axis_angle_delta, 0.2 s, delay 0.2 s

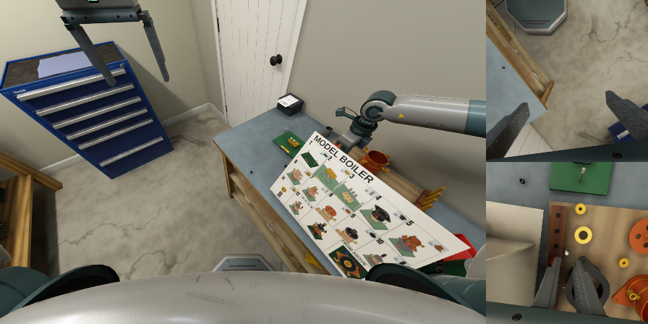R 532 -392 117, 0 0 -100, 55 -84 0, 21. L 567 275 442, 0 0 -100, -16 99 0, 128. Base. Camera 129 -1 656, 59 0 -80, 0 -100 0

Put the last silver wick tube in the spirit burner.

right position: -0.1 0.0 -4.6; rotation: 0.47 -0.86 -0.19 0.2
left position: 0.0 0.0 0.0; rotation: -1.00 0.01 0.09 0.1
base: 0.0 0.0 0.0
